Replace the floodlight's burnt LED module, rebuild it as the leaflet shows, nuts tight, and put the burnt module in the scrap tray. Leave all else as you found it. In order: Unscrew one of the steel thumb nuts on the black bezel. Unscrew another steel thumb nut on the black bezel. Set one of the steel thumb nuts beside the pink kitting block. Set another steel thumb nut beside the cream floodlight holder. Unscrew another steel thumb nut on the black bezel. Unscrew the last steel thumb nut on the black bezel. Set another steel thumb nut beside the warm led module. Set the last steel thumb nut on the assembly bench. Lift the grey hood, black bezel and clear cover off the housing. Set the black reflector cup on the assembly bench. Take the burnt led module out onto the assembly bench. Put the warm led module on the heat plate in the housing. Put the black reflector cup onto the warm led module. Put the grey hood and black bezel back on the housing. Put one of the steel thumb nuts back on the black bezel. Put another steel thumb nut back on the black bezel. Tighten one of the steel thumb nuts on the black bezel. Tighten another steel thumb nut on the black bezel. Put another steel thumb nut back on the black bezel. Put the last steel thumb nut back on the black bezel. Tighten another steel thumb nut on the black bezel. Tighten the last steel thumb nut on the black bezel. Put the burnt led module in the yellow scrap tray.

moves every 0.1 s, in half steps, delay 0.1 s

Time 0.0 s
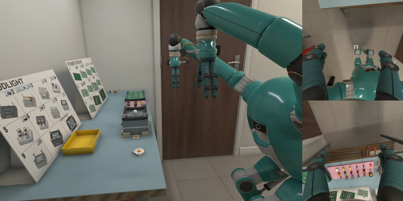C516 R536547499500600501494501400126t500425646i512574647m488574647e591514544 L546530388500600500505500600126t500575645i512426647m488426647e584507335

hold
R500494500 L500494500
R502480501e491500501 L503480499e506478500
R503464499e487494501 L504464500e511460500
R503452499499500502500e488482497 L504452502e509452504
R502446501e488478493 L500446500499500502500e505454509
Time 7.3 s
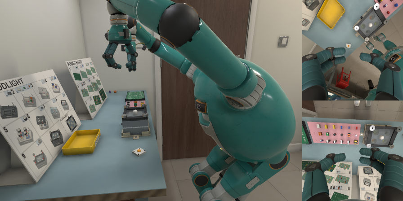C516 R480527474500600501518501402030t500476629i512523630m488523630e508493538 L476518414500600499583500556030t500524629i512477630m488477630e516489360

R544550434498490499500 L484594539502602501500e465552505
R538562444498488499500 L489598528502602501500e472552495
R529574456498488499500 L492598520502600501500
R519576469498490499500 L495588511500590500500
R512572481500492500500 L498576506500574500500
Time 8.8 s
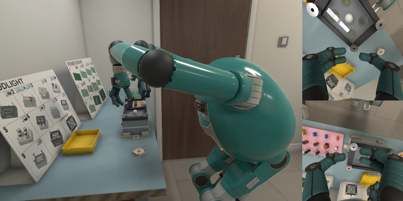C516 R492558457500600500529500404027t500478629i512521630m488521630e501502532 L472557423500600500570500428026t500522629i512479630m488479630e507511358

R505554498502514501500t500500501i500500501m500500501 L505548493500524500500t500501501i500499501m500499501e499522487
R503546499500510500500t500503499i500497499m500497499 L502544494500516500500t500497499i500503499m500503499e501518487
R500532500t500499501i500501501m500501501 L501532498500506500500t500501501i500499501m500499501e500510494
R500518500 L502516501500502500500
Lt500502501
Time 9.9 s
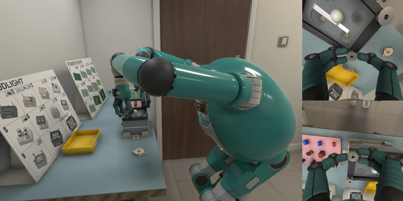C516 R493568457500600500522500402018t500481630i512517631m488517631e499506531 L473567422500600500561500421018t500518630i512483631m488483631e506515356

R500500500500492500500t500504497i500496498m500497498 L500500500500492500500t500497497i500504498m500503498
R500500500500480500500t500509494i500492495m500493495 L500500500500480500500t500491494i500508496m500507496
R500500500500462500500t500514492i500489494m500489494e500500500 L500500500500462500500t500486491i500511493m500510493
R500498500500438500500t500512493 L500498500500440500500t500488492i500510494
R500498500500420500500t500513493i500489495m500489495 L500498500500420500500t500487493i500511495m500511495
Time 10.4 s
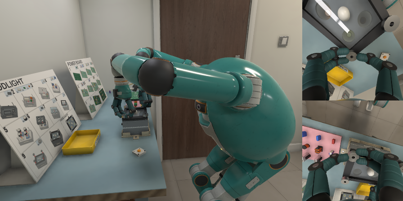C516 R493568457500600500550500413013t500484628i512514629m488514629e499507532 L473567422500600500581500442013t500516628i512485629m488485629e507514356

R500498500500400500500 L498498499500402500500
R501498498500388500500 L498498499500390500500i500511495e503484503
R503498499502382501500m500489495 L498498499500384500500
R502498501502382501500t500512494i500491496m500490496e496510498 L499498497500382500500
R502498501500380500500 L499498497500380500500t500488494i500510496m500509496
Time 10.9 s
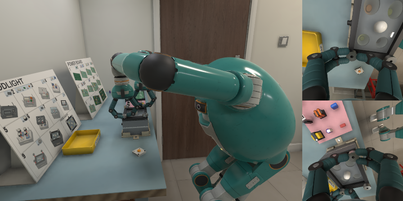C516 R493568456500600500600500497013t500484628i512514629m488514630e497512531 L473567422500600500593500538013t500516628i512486630m488486629e507511356

R502498501500380500500t500511494i500492496m500491496 L499498497499382497500t500489494i500509496m500508496e506480502
R501500503500380500500t500510494i500493496m500492496 L499498497501382498500
R501500503502382501500t500509495i500494497m500493496 L499500497500382500500i500508496m500507497
R501500503502382501500 L500500496498382499500t500490495
R501500503500380500500t500508496m500494497e497512501 L500500496498382499500i500507496e507478505
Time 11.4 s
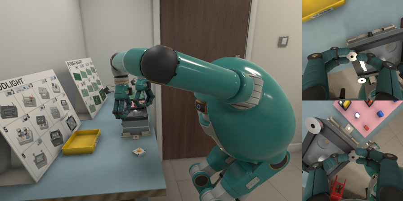C516 R493568456500600500546500589013t500483629i512514630m488514630e495517531 L472567422500600500508500600013t500516629i512486630m488486630e508507357

R501500503500380500500 L500500496500382500500t500491495
R501500503500382500500i500495498 L500500496500382500500m500506497
R501500503502382501500 L502500496499382497500
R500500504500380500500e498512499 L501500498499382497500e508476506
R499500502500380500500t500509495 L501500498500382500500
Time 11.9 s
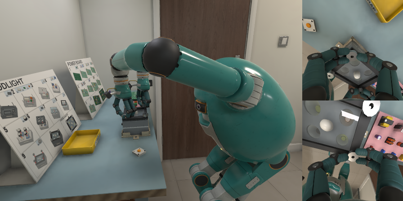C516 R493568456500600500441500581014t500483629i512514630m488514630e494521530 L472567422500600500415500552014t500517629i512486630m488486630e510502358

R499500502500380500500 L501500498500382500500
R499500502500382500500 L503500499500384500500
R499500502500382500500e498512499 L503500499498384499500
R499500502500382500500e502490501 L502500501499382497500
R499500502500380500500e503488503 L502500501501382498500
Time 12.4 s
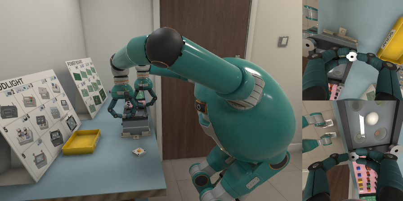C516 R493568456501600500402500483014t500483629i512514630m488514630e494524530 L472567422500600500415500448014t500517629i512486630m488486630e512497360

R498500499500380500500 L500500500500382500500e510474513
R498500499500380500500 L499500502500382500500
R498500499500380500500e497514497 L499500502500382500500t500490495m500507497
R498500499500390500500 L499500502500392500500
R499500497500432500500 L499500502500432500500
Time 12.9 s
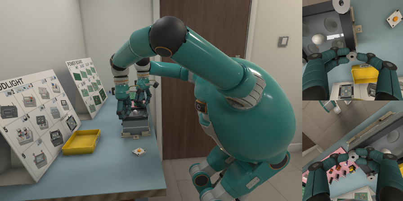C516 R493568456500600500470500405014t500483629i512514630m488514630e493526530 L472567422500600500505500400013t500517629i512486630m488486630e514490363

R501500498500474500500 L499500502500474500500
hold
hold
R501500498500502500500t500507497i500496498m500496498 L499500502500504500500t500492496i500505497m500505497
R499500497500506500500t500502499i500498499m500498499 L497500501500506500500t500497499i500502499m500502499
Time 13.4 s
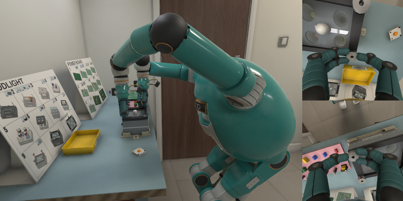C516 R493568456500600500481500402014t500483629i512514630m488514630e493527529 L472567422500600500517500401014t500517629i512486630m488486630e515489363

R501500498500514500500t500499500i500501500m500501500 L497500501500514500500t500501500i500499500m500499500
R501500498500526500500t500498500i500502500m500502500 L499500502500528500500t500502500i500498500m500498500
R500500500500562500500t500497500i500504500m500503500 L499500502500562500500t500503500i500497500m500496500
R500500500500598500500t500497500i500504500m500504500e503482503 L499500502500596500500t500503500i500497500m500496500
R500500500500614500500t500497500i500504500 L500500500500612500500i500497500e493520491
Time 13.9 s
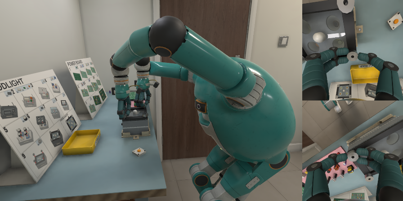C516 R493568456500600500440500420021t500479629i512517630m488517630e494525530 L472567422500600500472500404021t500521629i512483630m488483630e513493362

R500500500500618500500i500502500 L500500500500616500500t500502499
R500500500500618500500t500499500i500502500m500502500 L500500500500616500500t500500499m500498500
R500502500500616500500t500501500 L500502500500614500500t500500501i500499500
R500500500500618500500t500501500e505482504 L500500500500616500500e493516495
R500500500500618500500 L500500500500616500500
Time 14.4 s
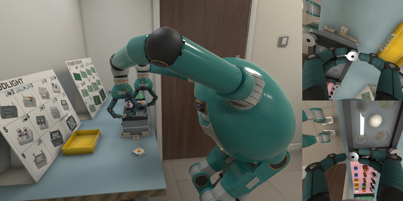C516 R493568456500600500401500517025t500478629i512520630m488520630e494520530 L472567422500600500402500479024t500522629i512480630m488480630e511498359

R500500500500616500500 L500500500502616501500
R500500500500616500500 L498502499502616501500
R500500500499616502500e507480505 L500500500500614500500e495514496
R500498500499616502500 L500500500499614502500i500499500
R500498500498618499500 L500500500499616502500
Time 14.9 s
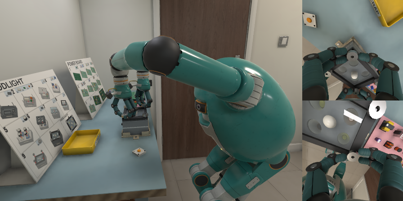C516 R493568456500600500470500595025t500479629i512520630m488520630e496516531 L472567422500600500436500577024t500522630i512480630m488480630e510503358

R498500499498618499500e506480500 L500500500500616500500
R500500500500616500500 L500500500500614500500
R500500500500616500500 L500500500502614501500e498512495
R500500500500616500500 L500500500500614500500
R500500500500616500500 L500500500500614500500
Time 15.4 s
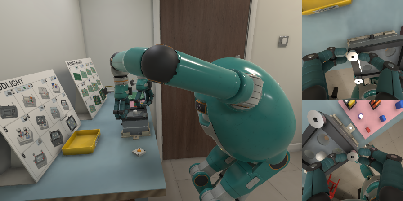C516 R493568456500600500571500570025t500479629i512520630m488520630e497511531 L472567422500600500537500593025t500522630i512479630m488480630e508508357

R500500500500618500500 L500502500500616500500
R500500500500616500500e508478501 L500500500500614500500e496512498
R500500500498616499500 L502500501500616500500
R500500500500618500500 L500498500500616500500
R500500500500618500500 L500500500500616500500e496514498
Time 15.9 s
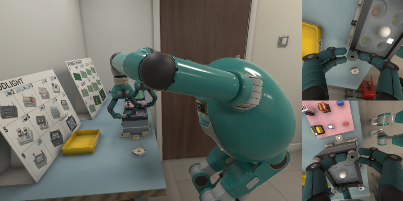C516 R493568456500600500595500469025t500479629i512520630m488520630e499506531 L472567422500600500599500510025t500522630i512479630m488480630e507512356

R500500500500618500500 L500500500502616501500
R500500500498616499500e509476499 L500500500502616501500e500506500
R500498500500608500500 L500502500500606500500
R500498500500568500500 L500500500500566500500
R500500500500524500500 L500500500500524500500
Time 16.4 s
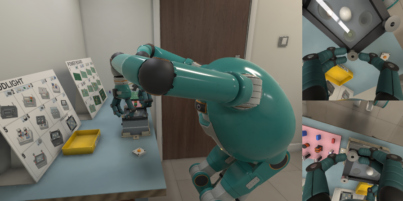C516 R493568456500600500530500405025t500479629i512520630m488520630e501501530 L472567422500600500567500426025t500522630i512479630m488480630e506515356

hold
hold
Rt500504500i500496500m500496500 L500500500500498500500t500495499i500504500m500504500
R500500500500498500500t500505500i500495500m500495500 Li500505500m500505500
R500500500500496500500t500500501 L500500500500496500500
R501500498500492500500t500501499i500500499m500500499 L500500500500492500500t500500499i500499500m500499500
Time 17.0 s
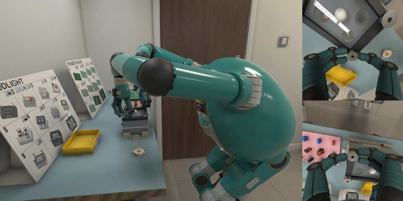C516 R493568456500600500529500404019t500481630i512517631m488517630e501501531 L472567422500600500567500426019t500519630i512483630m488483630e506515356

R501502498500478500500t500504497i500499498m500499498 L499500502500480500500t500497498i500500499m500500499
R500502500500462500500t500509495i500496497m500496497 L499500502500462500500t500494496i500503498m500503498
R500500500500440500500i500495497 L499500502500440500500t500491495i500506497m500506497
R501500498500418500500t500509496i500494498m500494498 L499498502500420500500
R501498498500400500500e496514500 L499498502500402500500t500491496i500506498m500505498e501484503
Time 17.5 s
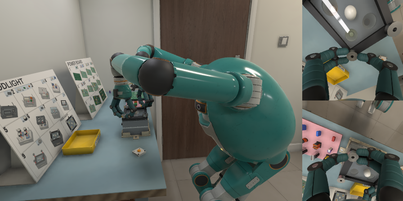C516 R493568456500600500561500421016t500482628i512516629m488516629e500504531 L472567422500600500589500454015t500517628i512484629m488486629e507514356

R501498498500388500500t500509496 L499498502500388500500i500506498
R501500498500384500500i500494498 L499498502500384500500
R501500498500382500500e494516500 L497498501500384500500m500505498e503484503
R500500500502380501500 L497498501500382500500t500492496
R500500500501382503500 L498498499500382500500m500504499
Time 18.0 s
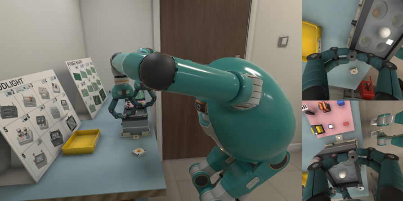C516 R493568456500600500599500514016t500483629i512515630m488515630e498509531 L472567422500600500585500553014t500517629i512485629m488486629e508510356

R500500500499382502500 L498500499500382500500t500493497i500504499e506482502
R502500501500384500500 L498500499501384498500t500494497m500503499
R502500501502384501500t500507496i500495498e494516498 L499498497501384498500
R500500500502382501500m500495498 L499500497498384499500t500495498i500503499
R500502500500382500500e497514501 L499500497498384499500m500502499e506476507
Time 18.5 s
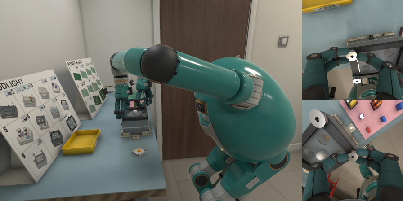C516 R493568456500600500533500594016t500482629i512515630m488515630e496514531 L472567422500600501492499600014t500517629i512485630m488486629e509506357

R500502500500382500500t500507497 L501500498500384500500t500496498
R499502502500384500500 L501500498500384500500i500502499
R499502502500384500500 L501500498501384498500
R499502502498382499500e497516501 L501500498499384497500
R500502500500384500500 L501500498498384499500m500501499
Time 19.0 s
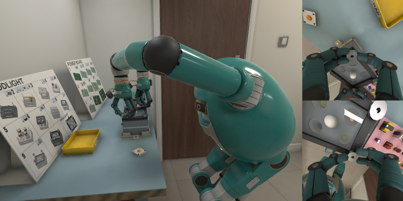C516 R493568456500600500431500572016t500482629i512515630m488515630e495518530 L472567422500600500408500539015t500517629i512485630m488486630e510501358

R499502502500384500500 L501500498500384500500m500502499e510474506
R499502502500382500500 L503500499500384500500
R500502500500384500500e496514498 L502500501500384500500t500495497i500503499
R498502499501384498500 L502500501500384500500m500503499
R498502499501382498500 L502500501501384498500
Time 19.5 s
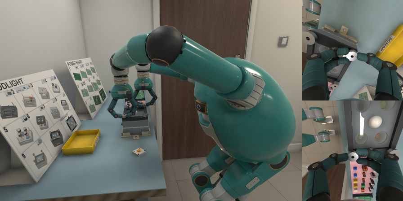C516 R493568456500600500404500472016t500482629i512515630m488515630e494523530 L472567422499600500423500437015t500517629i512484630m488485630e512495360

R498502499500384500500e497514497 L502500501501384498500
R498502499500384500500 L501500503498386499500e511472515
R498502499500390500500 L501500503498392499500
R498502499501432498500 L499500502500432500500
R498502499501476498500
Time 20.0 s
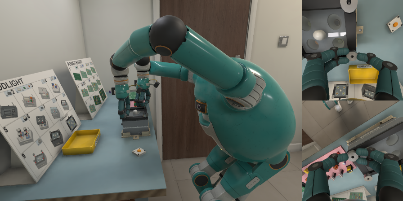C516 R493568456500600500475500403016t500482629i512515630m488515630e493526529 L472567422500600500513500401015t500517629i512485630m488486630e514490363

L499500502500496500500
L499500502500500500500
Rt500505498i500497499m500497499 Lt500496498i500502499m500502499
R498502499500504500500t500502499i500499499m500499499 L499500502500504500500t500499500i500501500m500501500
R498502499500506500500t500499500i500501500m500501500 L499500502500506500500t500501500i500499500m500499500
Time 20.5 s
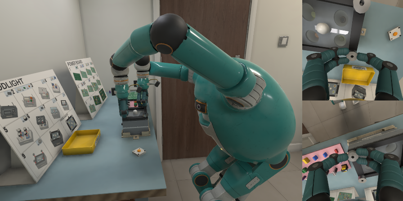C516 R493568456500600500480500402016t500482629i512515630m488515630e493526529 L472567422500600500518500402015t500517629i512485630m488486630e515490363

R498502499500514500500t500498500i500502500m500502500 L499500502500512500500t500502500i500498500m500498500
R498502499500528500500t500497500i500504500m500504500 L500502500500526500500t500503500i500496500m500496500
R498500499500562500500m500503500 L500502500500562500500
R500500500500598500500t500498500 L500500500500596500500t500502499
R500500500500614500500e504480502 L500500500500612500500
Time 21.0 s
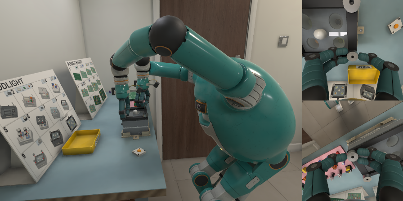C516 R493568456500600500447500415023t500479629i512519629m488519630e493525530 L472567422500600500483500401022t500521630i512481630m488482630e513493362

R500500500500616500500 L500500500500616500500
R500500500500618500500i500501501m500501501 L500500500500616500500m500499500
R502500501500618500500 L500502500502614501500t500500501i500499500m500498500e496520490
R501500498500616500500e505478504 L500500500502616501500m500498501
R501500498500616500500m500501500 L500498500499616502500
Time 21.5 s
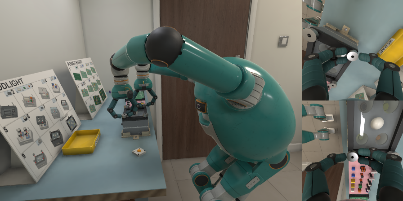C516 R493568456500600500400500508025t500478629i512520630m488519630e494520530 L472567422500600500405500468024t500522629i512480630m488481630e511498359

R500498500499616502500t500501500m500501500 L500498500499614502500
R499500502500618500500 L500502500500614500500
R500500500498616499500 L500502500500614500500e495518496
R500500500498616499500e507480505 L498500499500616500500
R500500500500616500500 L500498500500616500500
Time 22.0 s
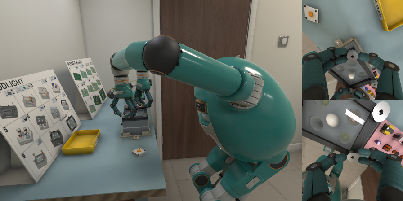C516 R493568456500600500461500592024t500479629i512520630m488520630e496516531 L472567422500600500427500569025t500522629i512480630m488480631e510503358

R500498500500618500500 L499500502502616501500
R500500500500616500500 L500504500500616500500
R500500500500616500500e506480500 L500500500500614500500e496512498
R500500500500616500500 L500498500500614500500
R500500500500616500500 L500500500502614501500
